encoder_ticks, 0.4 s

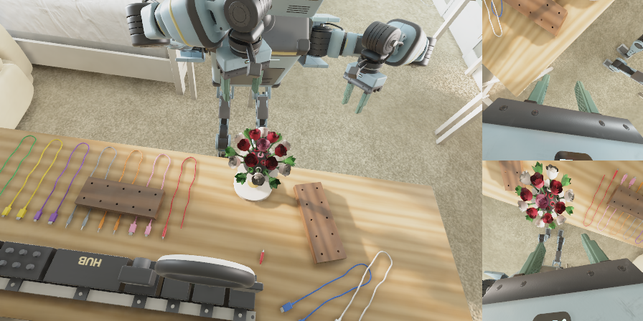R joints 157 16 -85 70 -60 114 40, 490 -82 427, 1 1 -100, 38 -92 -1, 70. L joints 144 67 -75 127 106 -105 -3, 402 298 293, 26 0 -97, -88 -41 -23, 49. Torso joints 346. Base. Camera 961 -135 880, -51 8 -86, 5 100 7
3840,2226,1084,2839,1361,3344,2500,70,3691,2809,1189,3492,3258,851,2013,49,346,0,0,2048

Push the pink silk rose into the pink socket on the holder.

3850,2232,1089,2835,1367,3360,2499,70,3691,2808,1189,3492,3258,850,2013,49,346,0,0,2048
